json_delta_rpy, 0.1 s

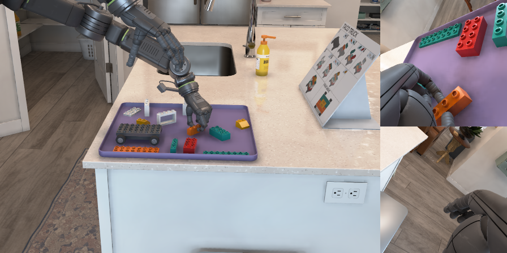R 576 -82 339, 0 0 -100, 100 0 0, 81, tips 13 -10 103, 18 89 104, 3 90 105, -11 90 102, -24 88 86. L 606 341 11, 0 0 -100, -77 63 0, 5, tips 15 -26 90, 15 -50 92, 5 -37 54, -8 -33 49, -18 -33 44. Base. Camera 779 -954 588, -14 91 -40, 99 15 1

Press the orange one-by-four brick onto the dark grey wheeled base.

{"left": {"position": {"x": -7.0, "y": -4.0, "z": 10.4}, "rotation": {"roll": 0.0, "pitch": 0.0, "yaw": -3.1}, "grip": 0.00}}
